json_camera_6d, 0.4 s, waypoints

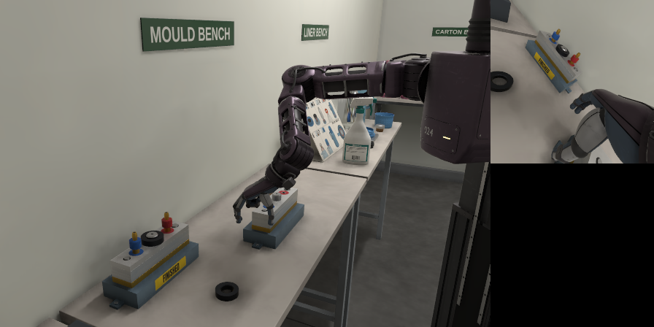R 24 141 1012, 0 95 32, -98 -7 20, 67, tips 13 0 104, 20 79 105, 5 79 105, -8 34 55, -18 33 50. Base. Camera 559, 0 -95 -32
{"arm": {"position": [0.024, 0.141, 1.012], "rotation": [-0.215, 0.317, -0.924, -0.977, -0.069, 0.204], "gripper": 0.067, "thumb": [0.013, 0.000, 0.104], "index": [0.020, 0.079, 0.105], "middle": [0.005, 0.079, 0.105], "ring": [-0.008, 0.034, 0.055], "little": [-0.018, 0.033, 0.050]}, "base": [0.000, 0.000, 0.000]}

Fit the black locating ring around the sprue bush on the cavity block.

{"arm": {"position": [-0.035, 0.227, 0.889], "rotation": [-0.038, 0.316, -0.948, -0.999, -0.012, 0.035], "gripper": 0.067, "thumb": [0.013, 0.000, 0.104], "index": [0.020, 0.080, 0.105], "middle": [0.005, 0.079, 0.106], "ring": [-0.008, 0.034, 0.055], "little": [-0.018, 0.033, 0.049]}, "base": [0.000, 0.000, 0.000]}
